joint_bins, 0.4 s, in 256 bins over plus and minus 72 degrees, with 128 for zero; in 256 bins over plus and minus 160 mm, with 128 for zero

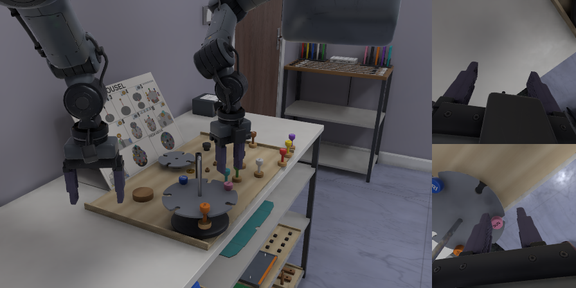R joints 68 24 -116 120 -69 -34 43, 241 -97 964, 1 0 -100, -62 -78 -1, 41. L joints 87 36 -122 103 -58 -9 88, 427 209 1001, 1 0 -100, -92 -40 -1, 82. Torso joints 629. Base. Camera -46 820 1420, 31 -87 -38, -94 -34 0

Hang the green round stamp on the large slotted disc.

130 161 125 134 141 128 87 112 128 128 128 128 128 128 128 222 129 128 128 128
